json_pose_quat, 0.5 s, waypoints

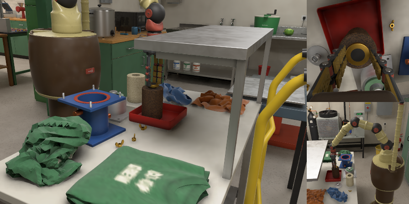R 661 -57 176, -1 0 -100, -1 -100 0, 51. Camera 1329 -1020 483, -54 78 -33, 82 57 3
{"arm": {"position": [0.661, -0.057, 0.176], "rotation": [0.000, -1.000, 0.006, 0.003], "gripper": 0.051}}

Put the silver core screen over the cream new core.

{"arm": {"position": [0.651, -0.051, 0.306], "gripper": 0.042}}
